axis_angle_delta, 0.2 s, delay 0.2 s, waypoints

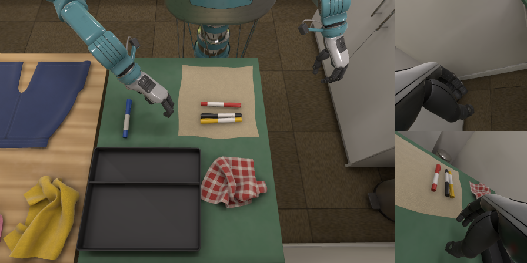R 447 -198 64, 0 -1 -100, 54 84 0, 46, tips 15 17 124, 21 77 126, 4 77 125. L 339 330 66, 2 -3 -100, -82 -58 0, 25, tips 15 -27 125, 22 -66 125, 5 -67 126. Base. Camera 795 -90 699, -38 1 -93, 2 100 1

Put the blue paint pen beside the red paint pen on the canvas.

right position: 1.4 -8.9 -0.5; rotation: 0.00 0.02 1.00 25.3; gripper: 4.5; thumb: 0.0 0.0 0.0; index: 0.0 -0.1 0.0; middle: 0.0 0.0 0.0
left position: 0.0 0.0 0.0; rotation: 0.15 -0.38 0.91 0.5; gripper: 2.5; thumb: 0.0 0.0 0.0; index: 0.0 0.1 0.0; middle: 0.0 0.0 0.0
base: 0.0 0.0 0.0
